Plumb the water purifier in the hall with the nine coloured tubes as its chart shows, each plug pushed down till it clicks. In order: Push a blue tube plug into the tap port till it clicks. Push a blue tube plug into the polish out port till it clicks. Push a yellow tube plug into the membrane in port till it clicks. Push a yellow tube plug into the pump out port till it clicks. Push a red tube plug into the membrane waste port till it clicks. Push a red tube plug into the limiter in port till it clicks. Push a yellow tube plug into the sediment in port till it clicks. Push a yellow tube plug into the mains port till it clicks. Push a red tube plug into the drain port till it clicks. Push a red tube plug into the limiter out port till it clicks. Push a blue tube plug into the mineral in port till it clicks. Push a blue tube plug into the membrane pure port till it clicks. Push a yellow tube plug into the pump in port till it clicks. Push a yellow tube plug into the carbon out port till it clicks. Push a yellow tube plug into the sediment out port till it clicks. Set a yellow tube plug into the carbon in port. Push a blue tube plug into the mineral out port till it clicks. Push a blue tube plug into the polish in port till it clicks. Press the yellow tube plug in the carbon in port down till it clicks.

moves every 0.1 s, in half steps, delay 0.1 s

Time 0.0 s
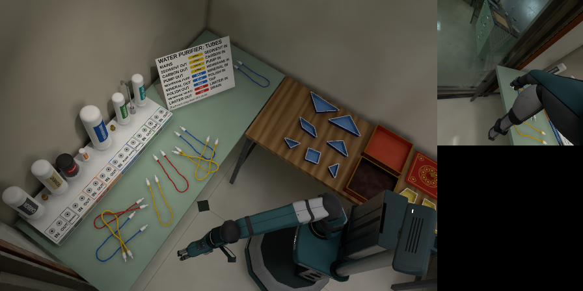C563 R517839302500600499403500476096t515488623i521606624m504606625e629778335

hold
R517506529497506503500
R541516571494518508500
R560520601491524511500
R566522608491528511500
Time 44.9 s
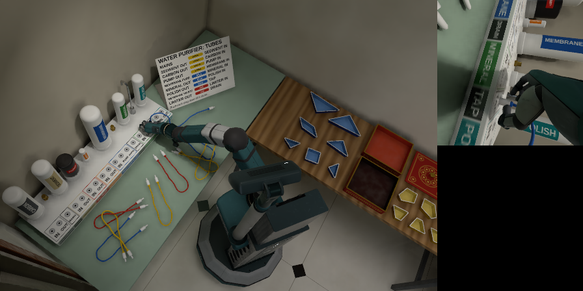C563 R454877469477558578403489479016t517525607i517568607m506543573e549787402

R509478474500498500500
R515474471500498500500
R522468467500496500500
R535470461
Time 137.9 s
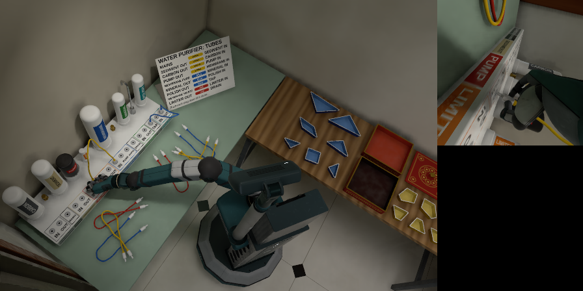C563 R397875387434547558431492428002t519534606i519557608m507545562e525803376

hold
hold
hold
hold
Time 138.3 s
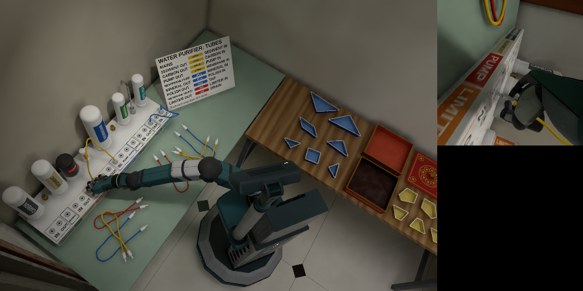C563 R397875387434547558431492428002t519534606i519557608m507545562e525803376

hold
hold
R501502504
R500506506
R501506504
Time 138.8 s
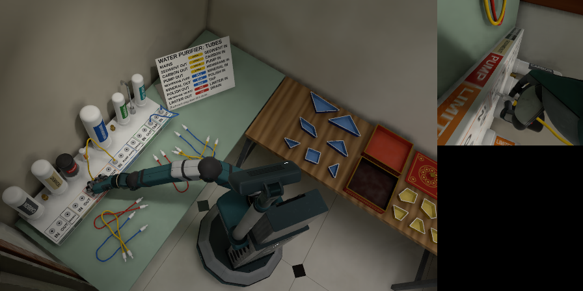C563 R397875388434547558431492428002t519534606i519557608m507545562e525803377

R501506502
R502504499
hold
R504502499
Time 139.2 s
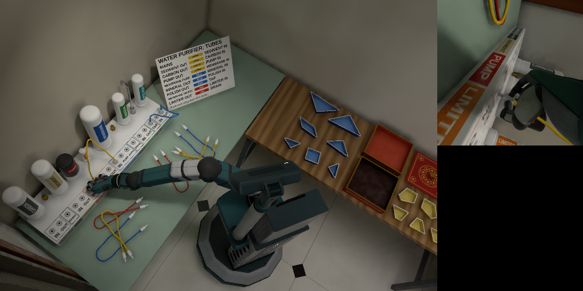C563 R397876388434547559431492428002t519534606i519557608m507545562e525803377

R506504500t501515492i503484490
R504504501
R500506500
hold
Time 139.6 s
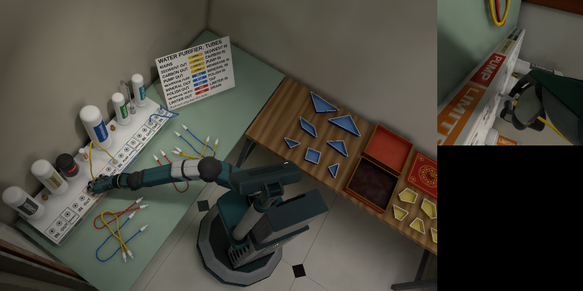C563 R397876388434547559431492428002t519534606i519557608m507545562e525803377

R500508500
hold
hold
hold
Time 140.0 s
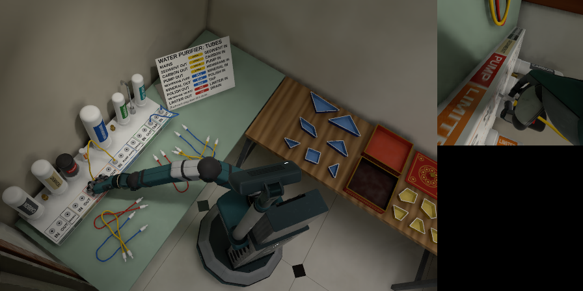C563 R397877388434547559431492428002t518534606i519557608m507545562e525803377

hold
hold
hold
R501508498504498491500
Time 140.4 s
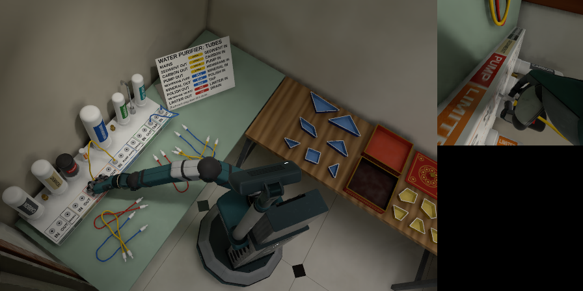C563 R397877388434547559431492428002t518534606i519557608m507545562e525803377

R501510496503498482500
R501510496498500484500
R503510497493504490500
R506510498489504491500
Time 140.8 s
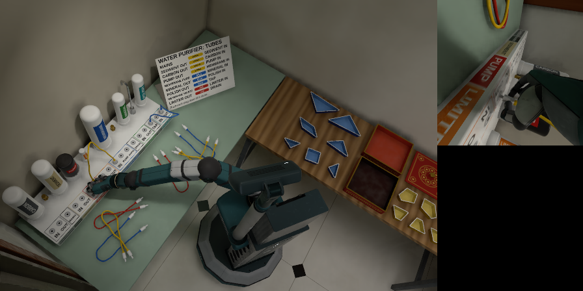C563 R397877387438553558430498428002t518534606i519557608m507545562e525803376

R506506498490504493500
R504506499493504496500
R504506499497502497500
hold
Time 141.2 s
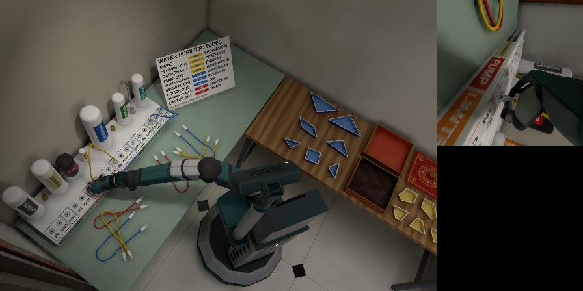C563 R397878387442558557428495431002t517534606i519558608m507545562e525803377

hold
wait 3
R504512499498500501500
R504520499497502503500
R504524499t502514492i503483488
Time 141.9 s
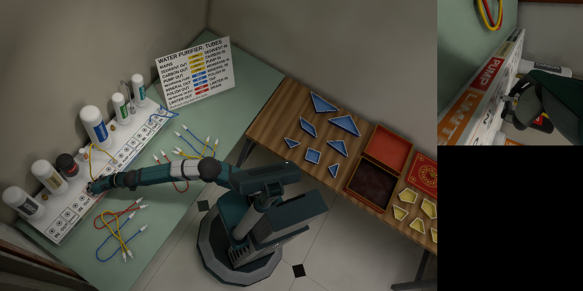C563 R397878387441558556428494431002t517534606i519558608m507545562e525803377

R504528501
R504528499
R504524499
hold
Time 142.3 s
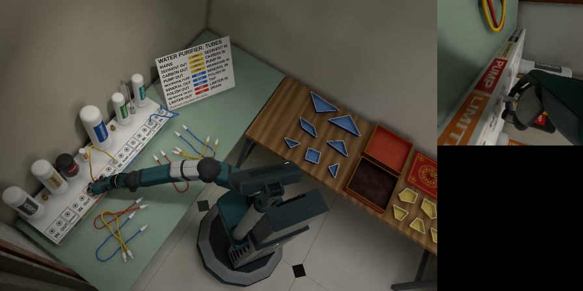C563 R397880387441558556428493431002t516534606i519558608m507545562e524804377

hold
hold
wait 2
R504506499
R504496499
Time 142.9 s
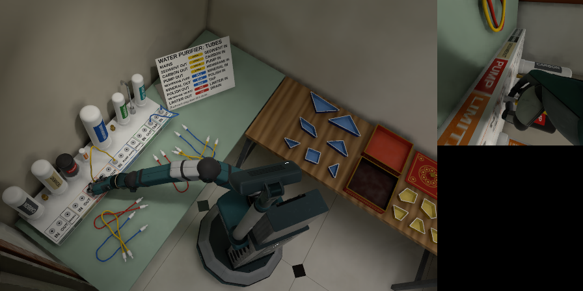C563 R398880387441558556428493431002t515534606i519558608m507545562e524804377

R504494499
R504494499
hold
hold
hold
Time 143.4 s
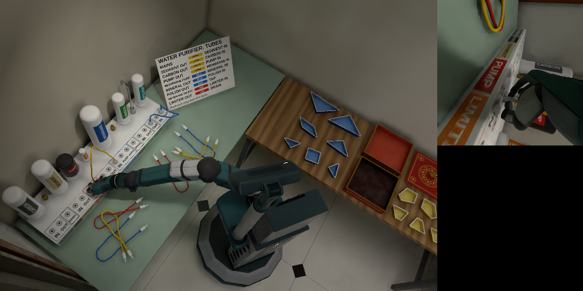C563 R398880387441559556428494431002t517534606i519558608m507545562e524804376

hold
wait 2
Rt502507496i501491494
Rt499500500i500499500
Rt500498500i500502500
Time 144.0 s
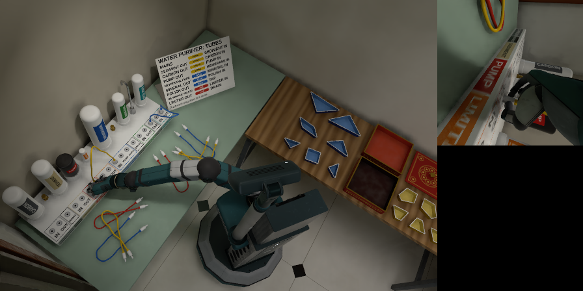C563 R398880387441559556428494431003t517534606i519558608m507545562e525804376

Rt500495501i501504500
Rt499489500i499511499m500499503
Rt498480504i497523501m500499506
Rt499483511i497527514m500500507
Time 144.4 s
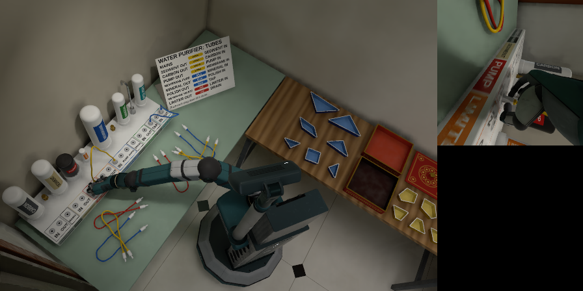C563 R398879387441559556428494431014t516526607i518566609m507544564e525803376

Rt499481516i498518516m500500506
Rt501489512m499500506
Rt502492506i500502504
Rt500497502
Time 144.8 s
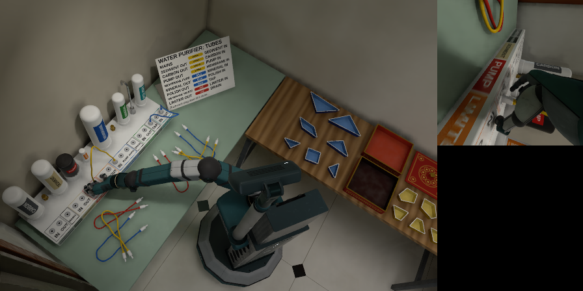C563 R398879387441559556428494431046t514506622i516589624m506544571e525803376

Rt502497501m500500501
R503500497
R510492491500498500500t504497500
R515486485t503498499
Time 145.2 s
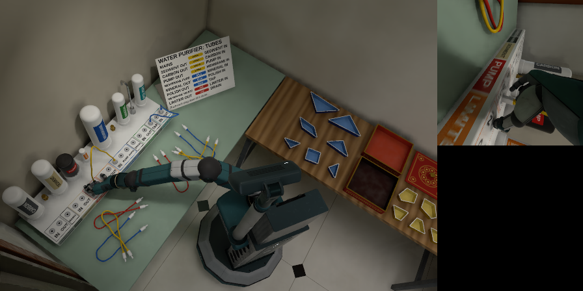C563 R398879387441559556428494431049t514504624i516591625m506544574e525803376

R516482485t501499500
R516482485498498501500t499501500
R520478482500498500500
R525474478500496500500t499501500
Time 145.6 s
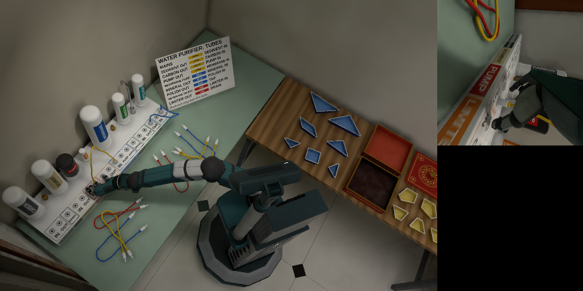C563 R401876384441559555429494430051t516502624i516591625m506544574e528799375

R530470475500496500500
R541470469500496500500
R554474462499494498500
R565478457499492498500
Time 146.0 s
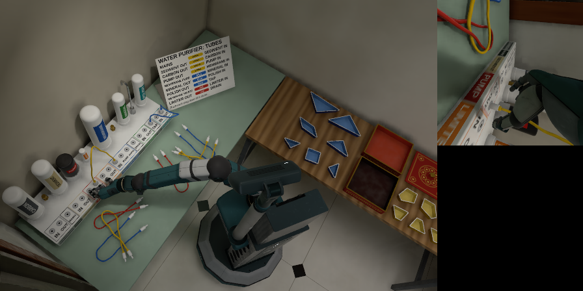C563 R409869377438558553431493427050t515503624i516591625m506544574e537790373

R571480457500492500500
R570484469499494498500
R565486496499500496500
R560486529500504492500
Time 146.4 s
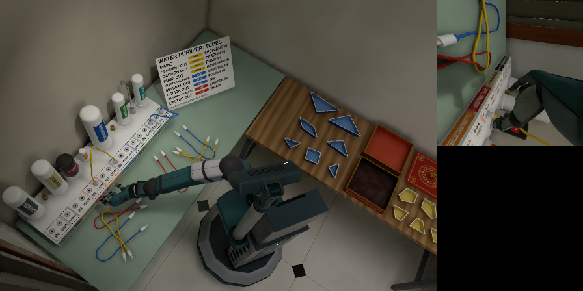C563 R422866369436559550435494424050t515503624i516591625m506544574e545784371

R560488558499510488500
R562490572498514484500
R562494572498514484500
R562496570500514485500
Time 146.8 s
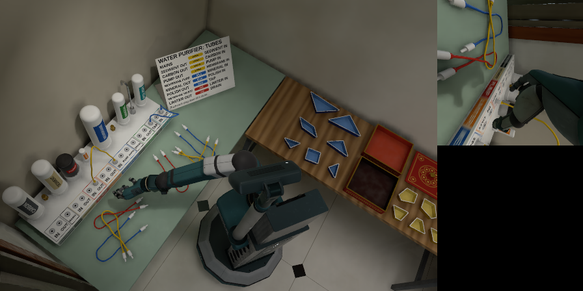C563 R436863379444564553430498429050t515503624i516591625m506544574e556777374

R561498568498514486500
R560498564499514488500
R562498563499514488500
R562498565498516486500
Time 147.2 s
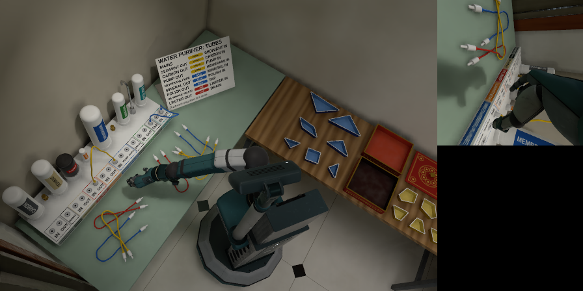C563 R449863392455569557424504436050t515503624i516591625m506544574e566773376

R562498565498516486500
R561500566497516488500
R560500564497516488500
R559502562497516488500
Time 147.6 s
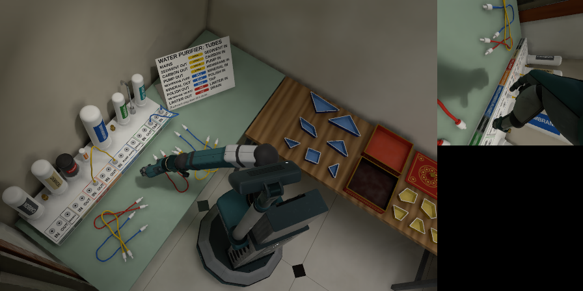C563 R465863406470574560417510446050t515503624i516591625m506544574e576771378

R556508559497516488500
R554522557497516488500
R551540556497516488500
R549556555495516491500
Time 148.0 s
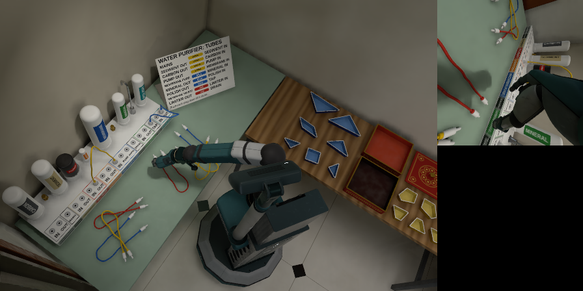C563 R476865416481577561413515454050t515503624i516591625m506544574e580770378

R548568551495516491500
R538558539498512492500
R519528522
R507506509500502500500
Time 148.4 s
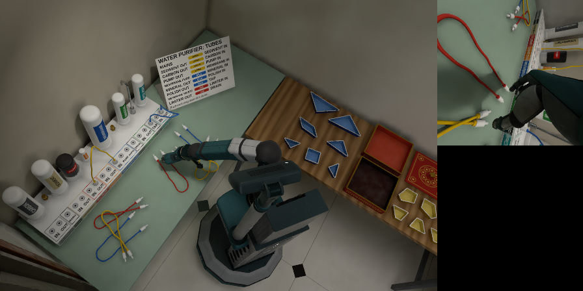C563 R486879426493580560409520463050t515503624i516591625m506544574e575771382

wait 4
R500500500
hold
hold
R501508502
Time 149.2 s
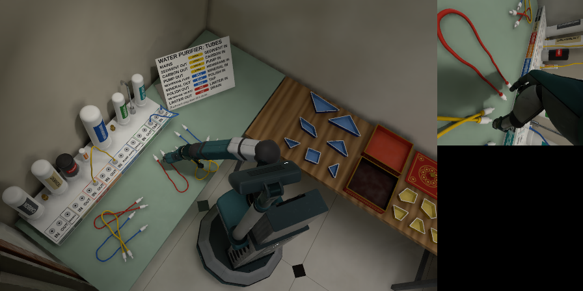C563 R486879426493580560409520464050t515503624i516591625m506544574e575771382

R499514504
R497518505
R497518505500502500500
R500518506
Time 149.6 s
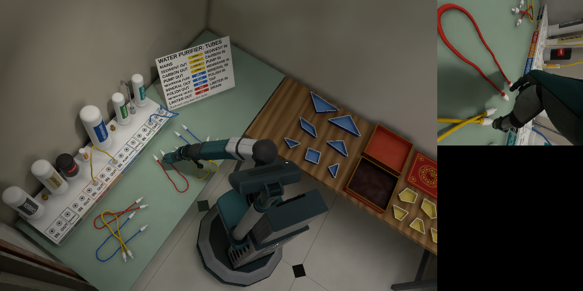C563 R486882427494580560409520464050t515503624i516591625m506544574e573772383

R500516506
R499516504
R499518504
R501520502
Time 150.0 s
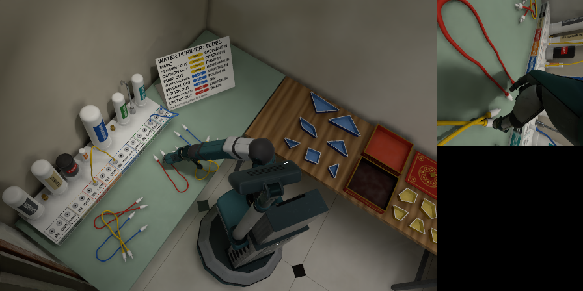C563 R486885428494580560409520465050t515503624i516591625m506544574e570773384

R501522502
R508516506500502500500
R516506512500504500500
R523500514500506500500
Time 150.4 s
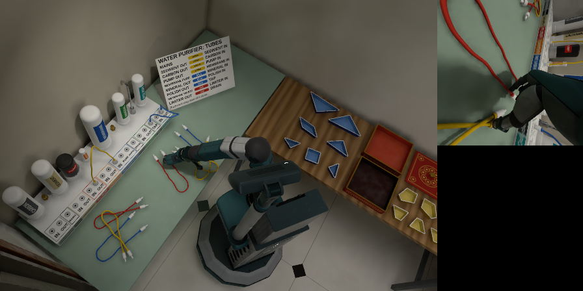C563 R487889429495580560408520466050t515503624i515591625m506544574e568774386

R523498516500506500500
R515486510i500499500
R501474502
R481472493501498504500
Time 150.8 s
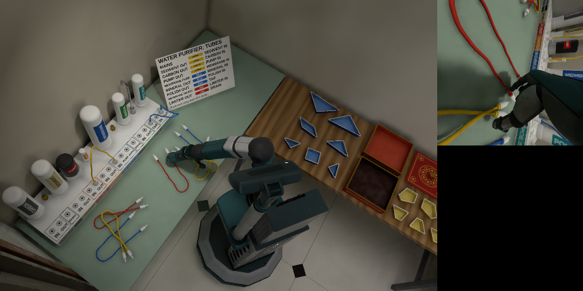C563 R490887431497580560407520469050t515503624i515591625m506544574e570773385

R467474487503494510500
R460480484503494512500
R460484482503494512500
R457490481503494512500
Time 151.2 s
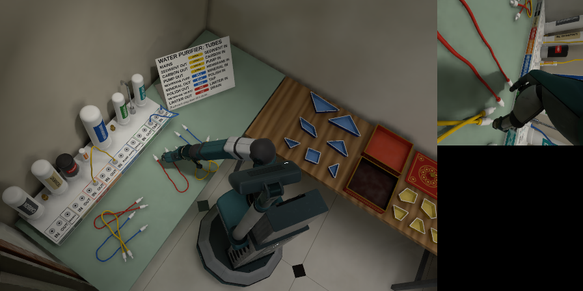C563 R483882429489578562407515466049t515503624i515590625m506544574e571772384

R457496479503494512500
R456500477503494512500
R457502479503494512500
R455504480501494512500
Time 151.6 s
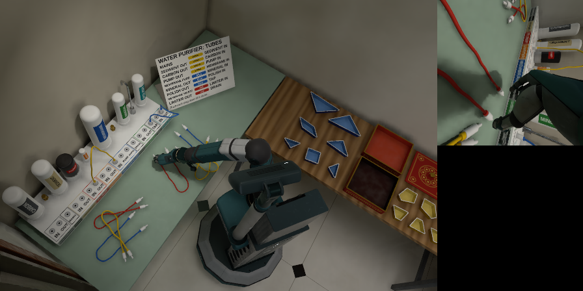C563 R474881425480575563408508462049t515503624i515590625m506544574e567773384

R458508479501494512500
R473506485
R490502493501498504500
R499500498
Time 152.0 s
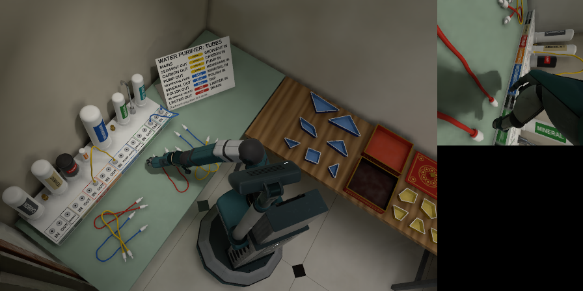C563 R466882422474573563409502459049t515503624i515590625m506544574e562776385

hold
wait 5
Rt501505496i500492490
Rt501511489i500488482
Rt500512483i500490484
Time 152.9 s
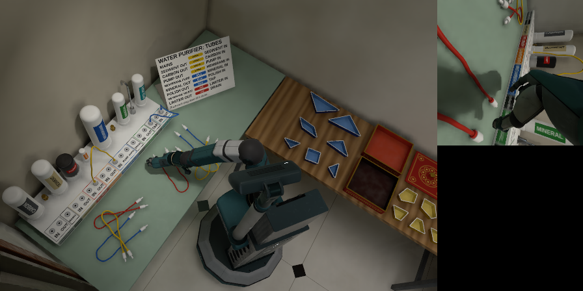C563 R466882422473573563409502459047t516504624i515587624m506544574e562776385

Rt500509486i501492491
Rt500509492i501490498
Rt501509497i501495499
Rt501505499i501495500
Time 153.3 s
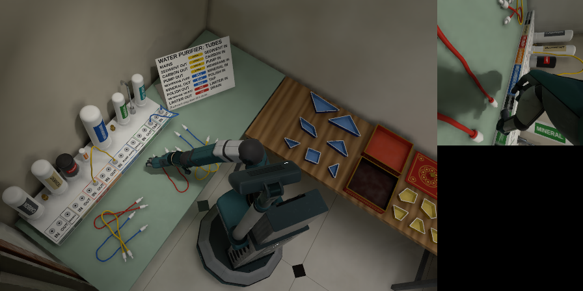C563 R466882422473573563409502459026t516518607i516573608m506544574e562776385

Ri500497500
hold
hold
Ri500499500
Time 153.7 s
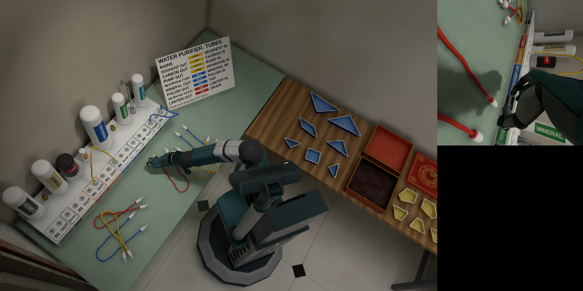C563 R466882422473573563409502459017t517524606i517567607m506544574e562776385

Rt500503499i501496498m500500499
Rt499501500i500499500m500500501
Rt500504499i501496499m500500499
Rt500501501i499502501m500500501
hold
R501500502
Ri500501500
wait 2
R500502500
R501504502
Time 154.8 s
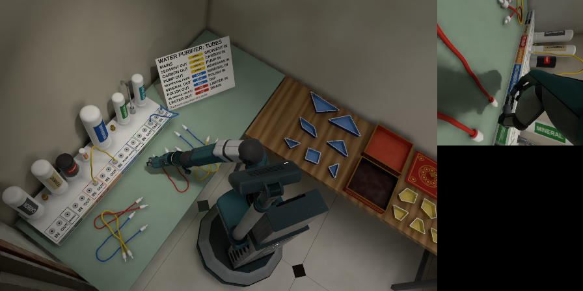C563 R466882422473573563409502459015t517526607i517568608m506544574e562776385

R499504502
R499506504500502500500
R499510504
R500514506
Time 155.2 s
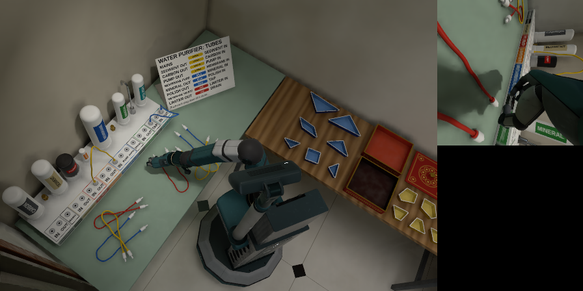C563 R466884423474573563409502459015t517526607i517568608m506544574e561776385

R500514506500502500500
R500514506
R500514506
R498514507500502500500
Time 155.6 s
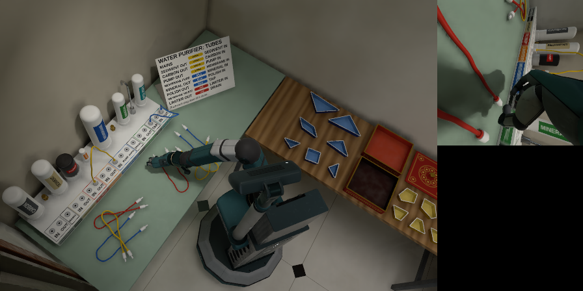C563 R466886424474573563408502460015t517526607i517568608m506544574e558777386

R498514507
R499516504
R499514504
R497514505
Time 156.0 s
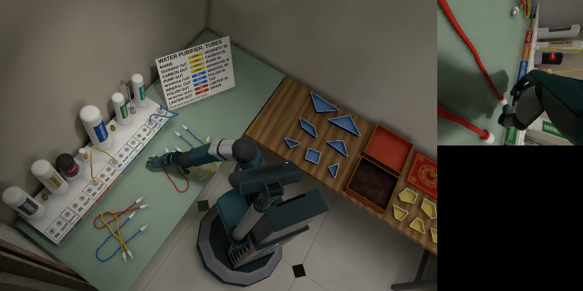C563 R466890425475573563408502461015t517526607i517568608m506544574e556779387

R497514505500502500500
R497514505
R497512505
R497512505
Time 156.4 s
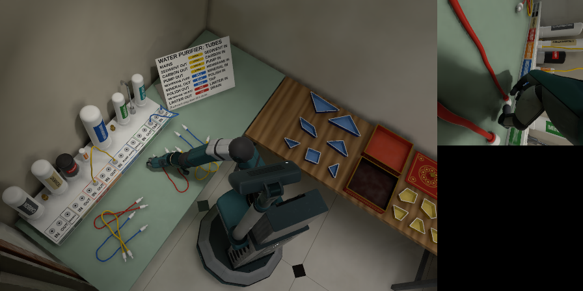C563 R465893426475573563408502462015t517526607i517568608m506544574e553780389

R497510503
hold
R500502500
hold
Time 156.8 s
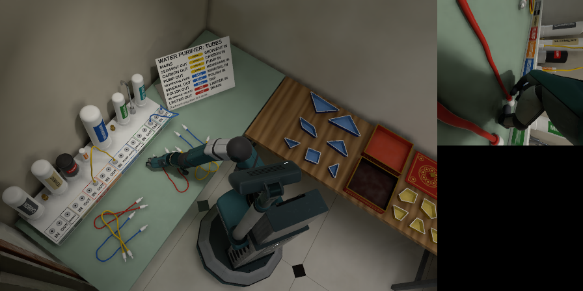C563 R464894427475573564408502462015t517526607i517567607m506544574e551781389

hold
Rt501505500i500496501
hold
Ri501495500
Rt500503500i500495500
Ri501495500
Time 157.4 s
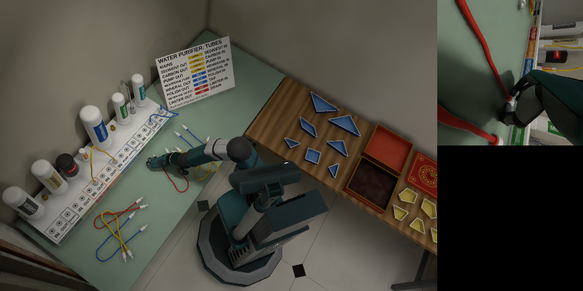C563 R464894427475573564408502462009t518530607i518564608m506544574e551781389

Rt500498500i501495500
Rt500496500i501495500
Rt500502498i500497498
R502504501500500500500t501511495i501491495m500500497
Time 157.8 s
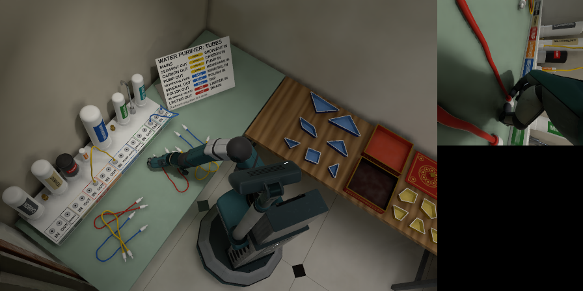C563 R464894427475573564408502462008t517529607i519559608m506544574e551781389

Rt502518492i503487492
R502502499i503486492m500500497
Rt502516493i503485491m500500497
Ri504484491m500500497
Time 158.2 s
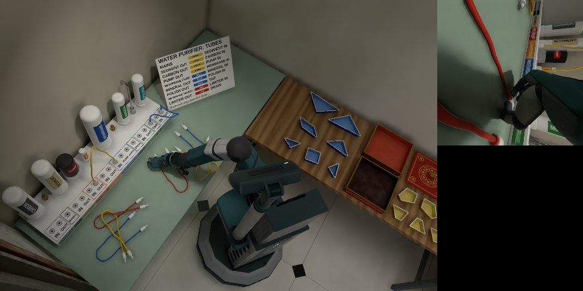C563 R464894427475573564408502462003t518533606i518559607m506544571e551781389

Rm500500497
Rm500500497
hold
Ri504484490m500500497
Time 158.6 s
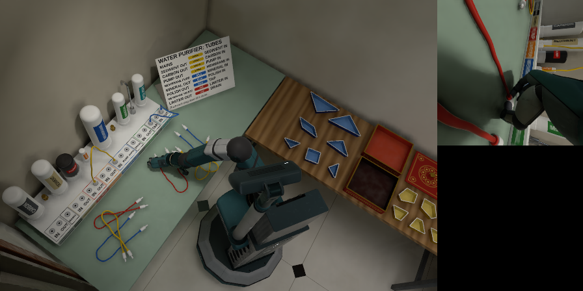C563 R464894427475573564408502462003t518533606i518559608m506544567e551781389

hold
Rm500500497
hold
hold
Rm500501499
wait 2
Rm499498504
Rm499499506
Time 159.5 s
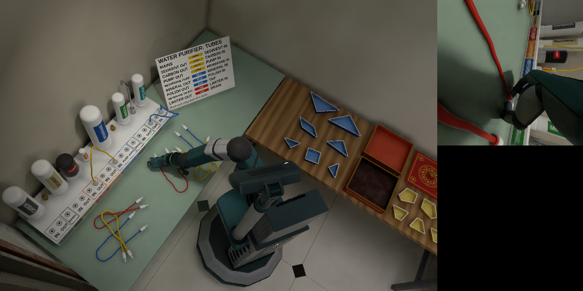C563 R464894427475573564408502462004t518533606i518559608m506545563e551781389

Rm500499506
Rm500499505
Rm500498504
Rm500498504
Rm500498504
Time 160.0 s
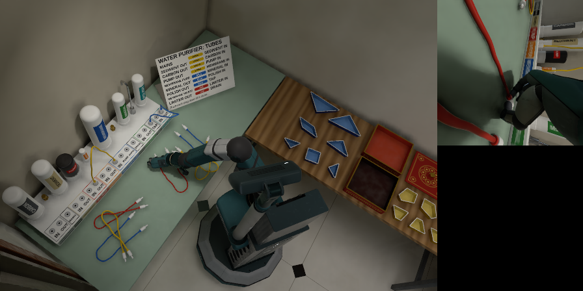C563 R464894427475573564408502462002t518533606i518559608m506541571e551781389

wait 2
Rm500498504
Rm500498504
Rm500498504
Rm500498504
Rm500498505
Rm500499505
hold
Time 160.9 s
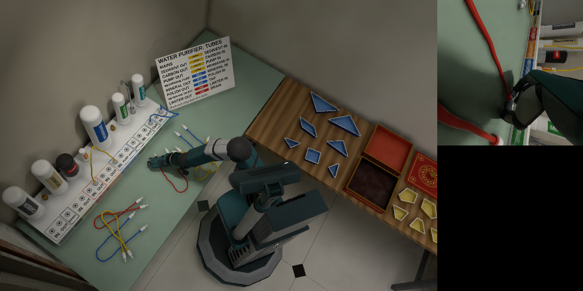C563 R464894427475573564408502462000t518533606i518559608m506535582e551781389

hold
hold
Rm500499505
hold
Rm500499505
Rm500499505
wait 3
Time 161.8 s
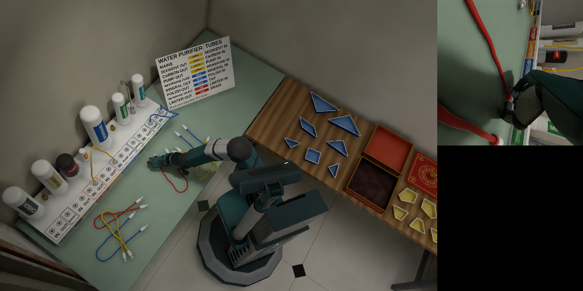C563 R464894427475573564408502462000t518533606i518559608m506533591e551781389

Rm499501501
Rm499502502
hold
Rm499503502
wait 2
R501498502
R501490502501500502500
R502478501504500513500
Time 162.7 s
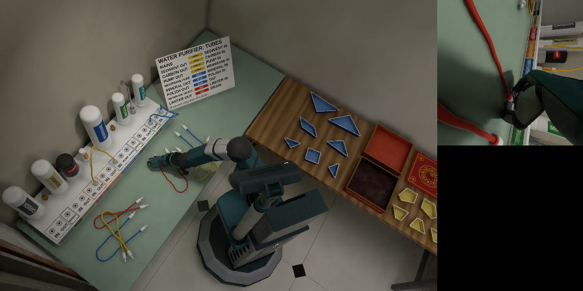C563 R464894427475573564408502462000t518533606i518559608m505534591e552781389

R504470499509500524500m501499500
R504462499511500532500
R504454501514500535500
R504442501515500539500
